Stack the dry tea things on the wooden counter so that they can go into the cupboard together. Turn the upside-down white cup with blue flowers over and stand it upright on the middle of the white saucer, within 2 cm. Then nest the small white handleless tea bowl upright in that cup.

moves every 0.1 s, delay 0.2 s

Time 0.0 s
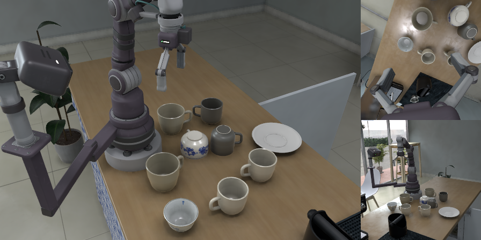C536 R500580396500600500534500594092e474554429

hold
R500500500500491500500
R500500500500478500500
R500500500500460500500
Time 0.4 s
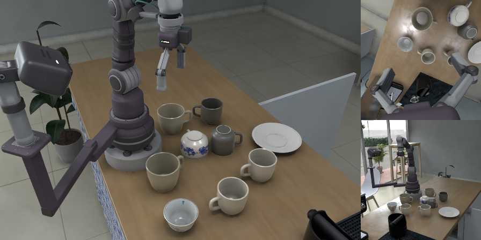C536 R500580396500600500533500594092e474554429

R500500500500445500500
R500500500500434500500
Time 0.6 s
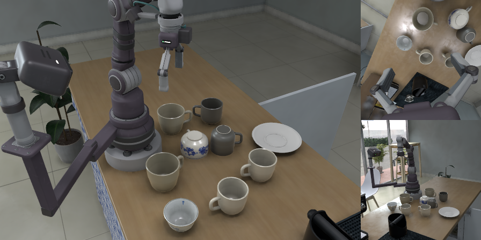C536 R500580396500600500526500596092e474554429

R500500500500428500500
R500500500500425500500
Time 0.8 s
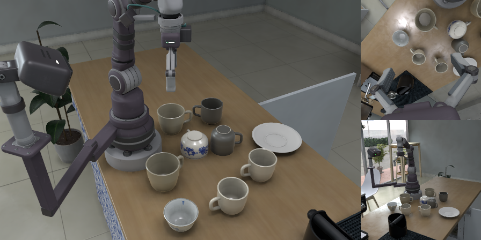C536 R500580396500600500491500600092e474554429

R500500500500424500500
R500500500500428500500
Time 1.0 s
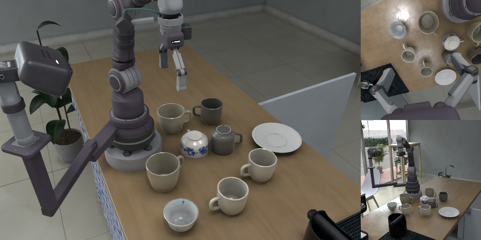C536 R500581396500600500454500589092e473554429

R500500500500433500500
R502505506501446500500
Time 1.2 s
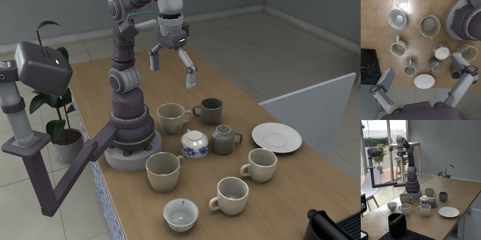C536 R500581396500600500422500563092e473554429

R506514515502461499500
R511524526504472499500
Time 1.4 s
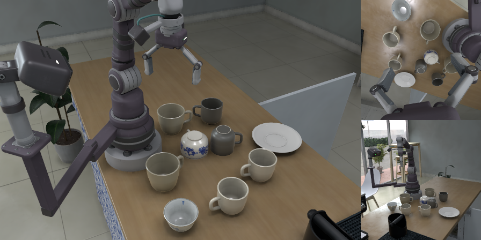C536 R500581396500600500408500539092e473554429

R515533535505477499500
R514532534505481500500
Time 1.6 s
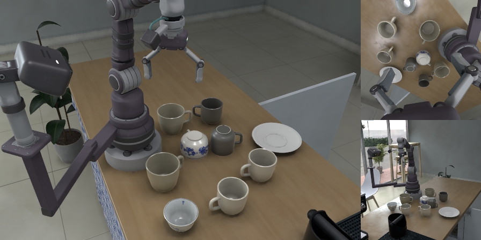C536 R501583398500600502401500511092e473554430

R510525526504486500500
R505516517502491500500
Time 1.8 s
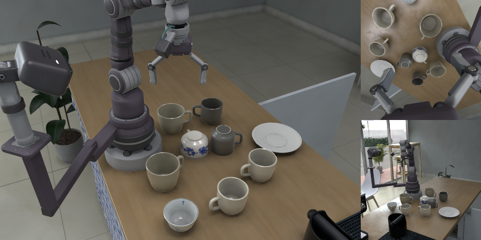C536 R504588404500600505400500498092e471554433

R504511511502494500500
R503509509501495501500
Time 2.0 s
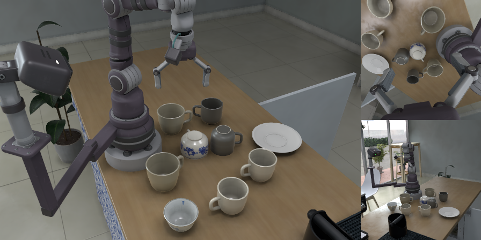C536 R505592408500600507400500491092e470554434

R503509509501495501500
R503509509501495500500
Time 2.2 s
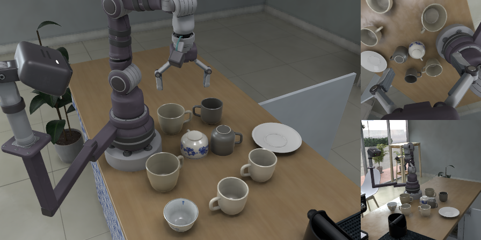C536 R506594409499600507401500487092e470554434

R503509509501495500500
R504510509502495500500
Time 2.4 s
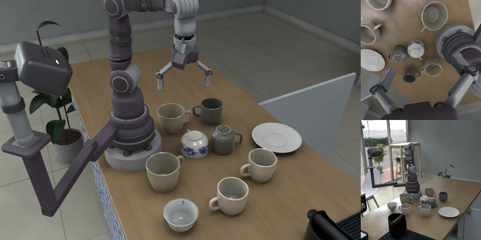C536 R506595411498600508401500485092e470554433

R505514512503492501500
R508523520504486501500
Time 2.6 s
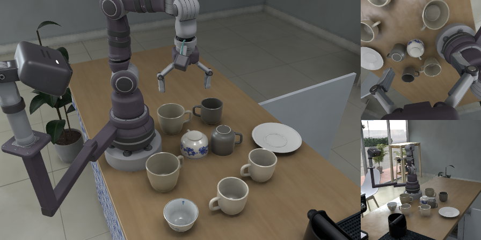C536 R507596412499600508402500483092e469554433

R511532527505481502500
R512539531506477502500
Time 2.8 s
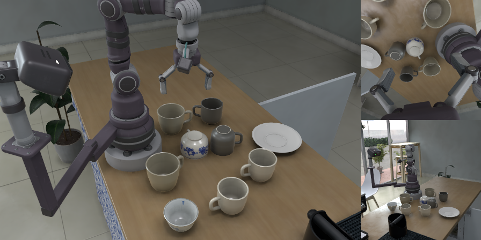C536 R507598413498600509402500480092e468554431

R512539530506477502500
R510534526505480502500e528500522
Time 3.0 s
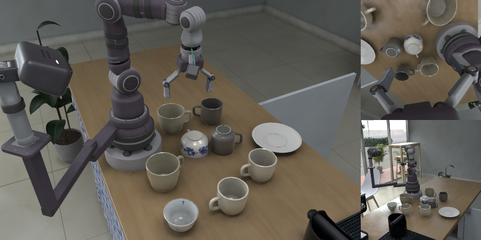C536 R509602417496599511404499471092e467554429

R507529523505483502500e535502532
R505528521506483502500
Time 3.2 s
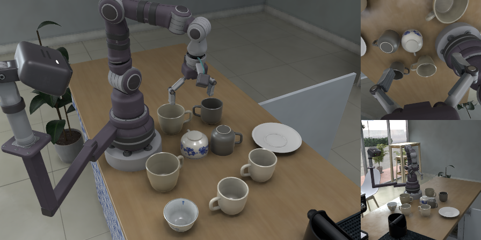C536 R511610423492599514410499456092e469554428

R505531520507481503500
R504536520507479504500
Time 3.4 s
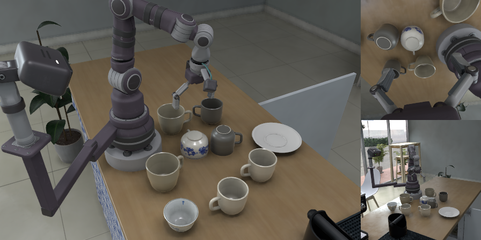C536 R512615426490598514415499448092e474554433

R504538519506477505500
R503539518506476505500
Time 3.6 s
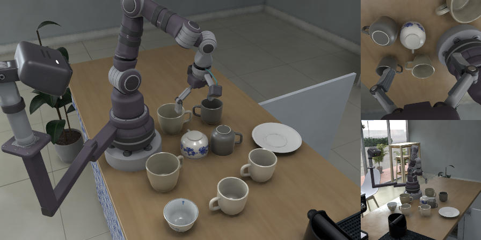C536 R513618428488598516419499442092e480555437

R503539515505476505500
R502539512505476505500
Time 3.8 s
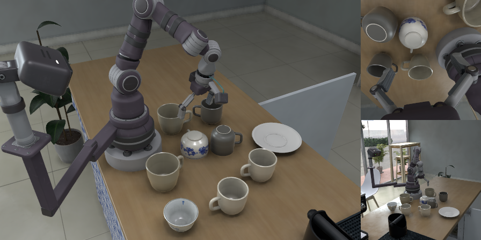C536 R514624432483597518427499432092e486557440

R501538510504477505500
R499536508504477506500
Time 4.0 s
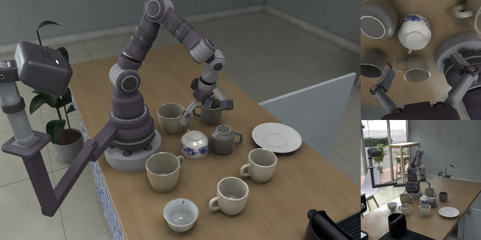C536 R514632435476596518439499421092e491560442

R498533505503479505500
R498526503503483504500
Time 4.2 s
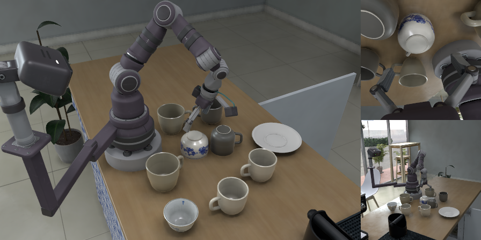C536 R514638436471594516450500414092e497564444

R499517502
R500508501501495501500
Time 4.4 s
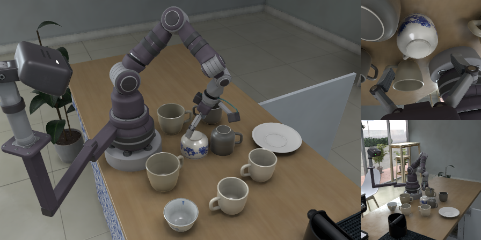C536 R514642437467593515458500409092e501568445

hold
hold
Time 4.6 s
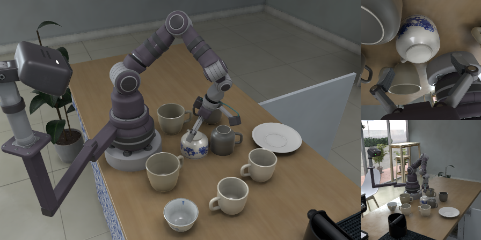C536 R514646437465593513465500406092e503571446

hold
R499511499
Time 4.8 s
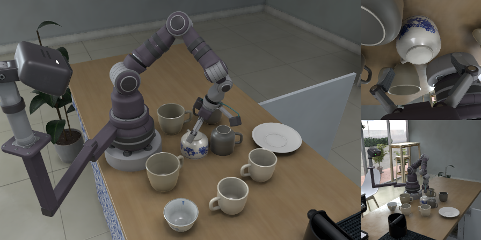C536 R514646438464592513466500406092e504571446

R499522499499500500500
R499530499
R499531500
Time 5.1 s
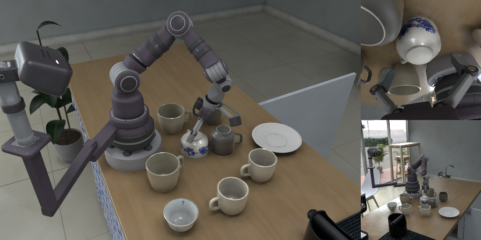C536 R514646438464592513466500406092e504572446

R499526500
R500520500500500500500
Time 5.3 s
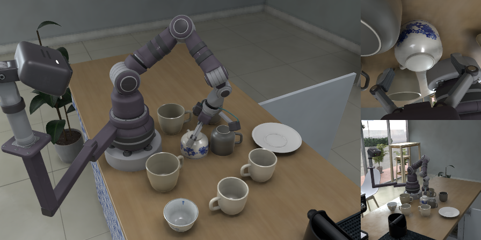C536 R514651437464592513466500406092e506574447

R500513500
R500507500500500500482
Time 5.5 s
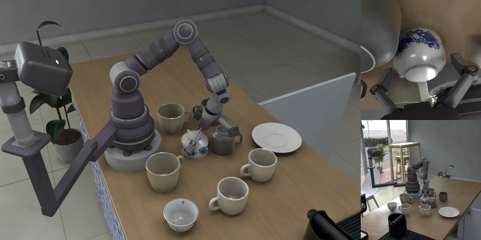C536 R513655437464592512466500406092e508578447

R500504500
hold
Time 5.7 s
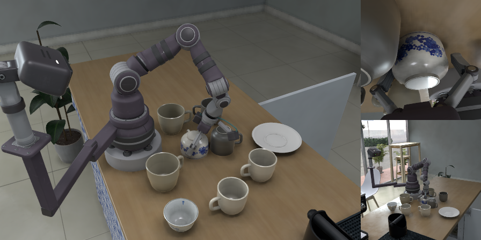C536 R513659437464592513466500406092e509579447

hold
R500501500
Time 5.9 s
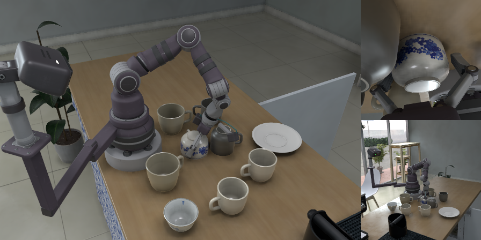C536 R513659437464592513466500406091e509580447

hold
hold
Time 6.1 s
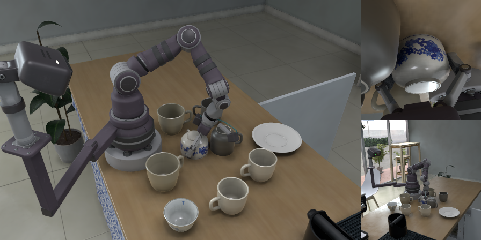C536 R513660437464592513466500406080e509580447

hold
hold
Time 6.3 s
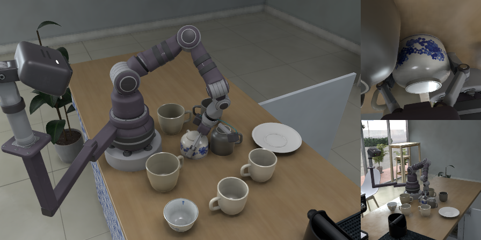C536 R513660437464592513466500406080e509580447

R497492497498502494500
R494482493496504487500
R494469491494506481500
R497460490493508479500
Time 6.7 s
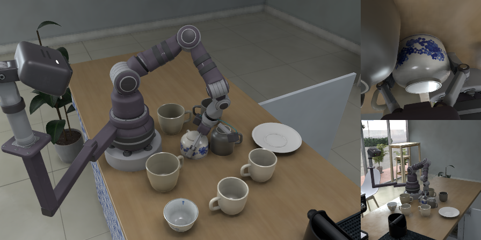C536 R513660437464592512466500406080e509580447

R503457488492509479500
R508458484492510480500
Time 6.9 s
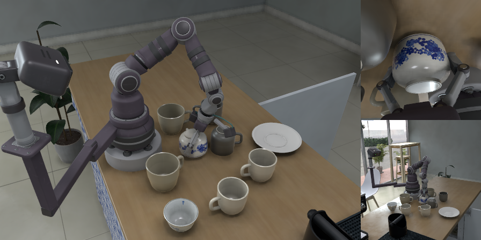C536 R512655436475596510463500407080e505574450

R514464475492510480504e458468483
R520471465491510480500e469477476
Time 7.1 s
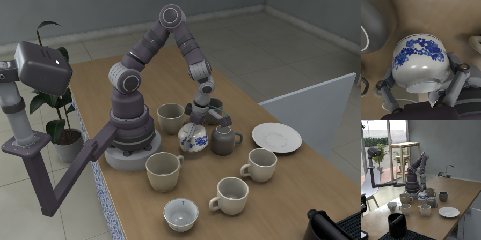C536 R513648434487599507459501409081e497567450

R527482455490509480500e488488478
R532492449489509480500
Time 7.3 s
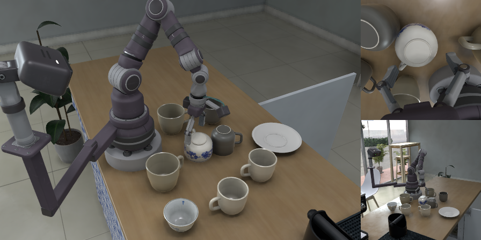C536 R514642431498600503454502411081e490561449

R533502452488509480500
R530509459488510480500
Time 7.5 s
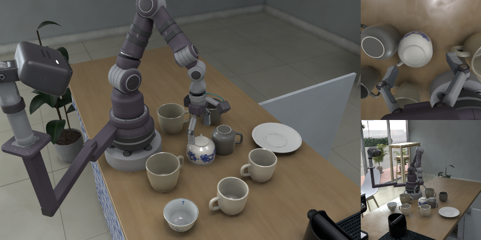C536 R518638425509600499450503413081e486558444

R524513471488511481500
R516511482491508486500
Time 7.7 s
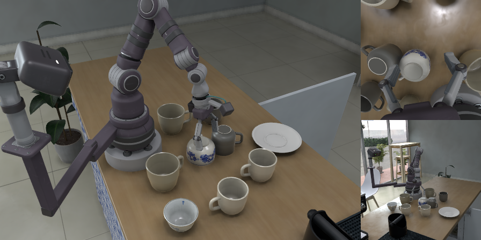C536 R522638419517598494447504415076e489559443

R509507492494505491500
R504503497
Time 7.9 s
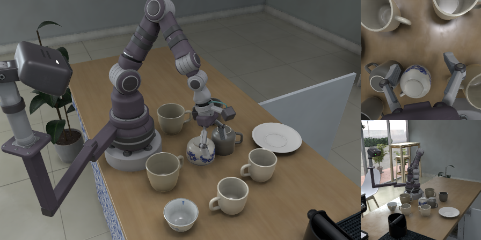C536 R527640411529595485442504419075e493561443

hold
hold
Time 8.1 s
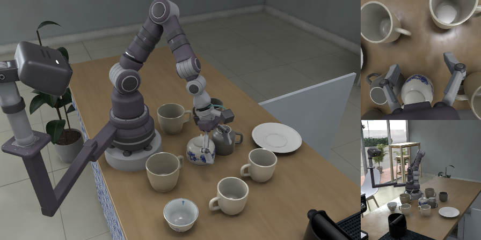C536 R529641409534592480439505421075e495563444

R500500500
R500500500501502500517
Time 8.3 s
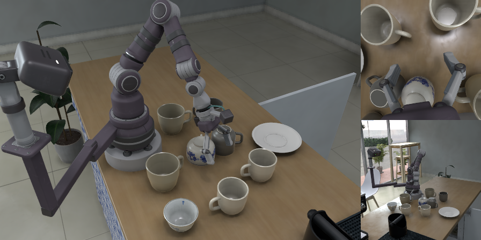C536 R530642409535591479439505421075e495563444

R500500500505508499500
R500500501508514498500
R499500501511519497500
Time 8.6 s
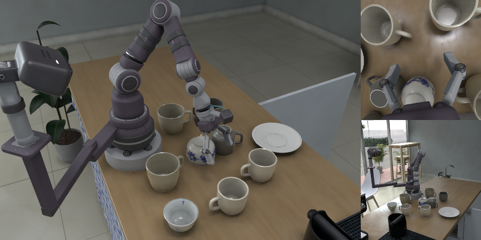C536 R530642409535591479439505421075e495563444

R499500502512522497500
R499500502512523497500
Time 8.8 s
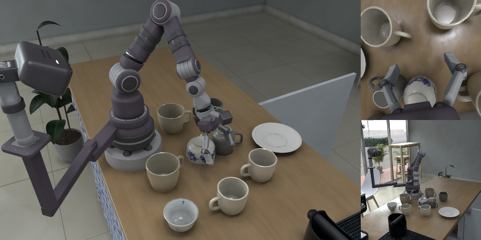C536 R530642409535592480434508425079e495563444

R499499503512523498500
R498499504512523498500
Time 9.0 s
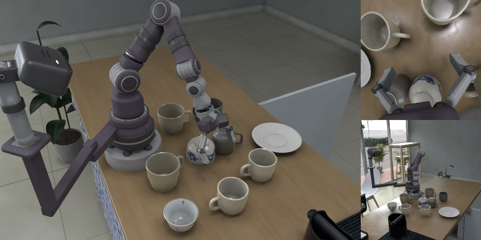C536 R529642410534592482426514434092e495563443

R498498505513523498500
R497497505513523498500
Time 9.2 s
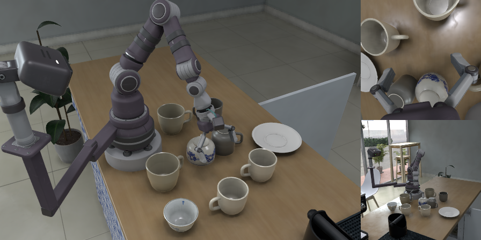C536 R529642410533593484419519445092e495562442

R497496505512523499500
R497495506512523499500
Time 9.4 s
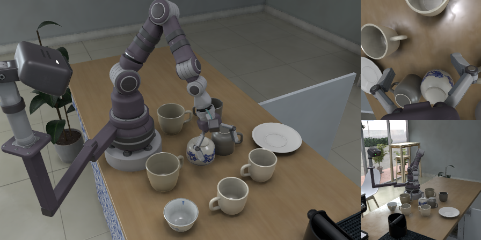C536 R529642411532593485414522454092e494562441

R497494506512523500500
R497493507512523500500
